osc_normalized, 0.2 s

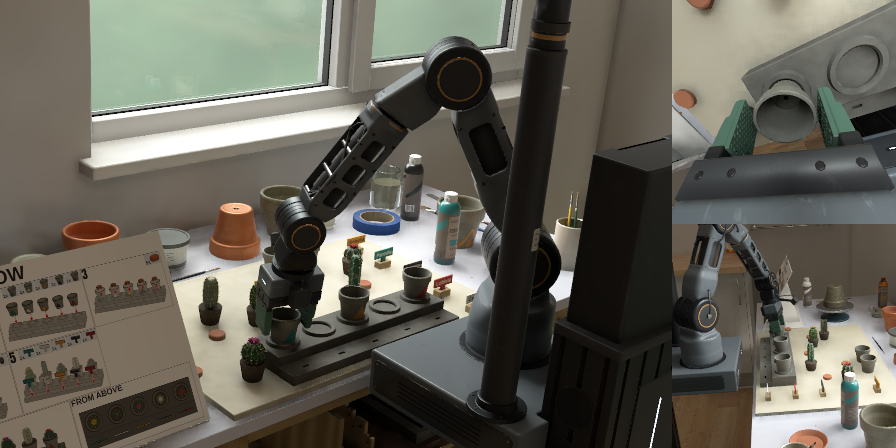R 327 260 90, 20 -5 -98, -22 -97 0, 65. Base. Camera -858 1238 846, 69 -63 -35, -65 -75 7

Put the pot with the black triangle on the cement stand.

[0.002, -0.007, 0.102, 0.000, 0.000, 0.000, -0.45, 0.000, 0.000, 0.000]
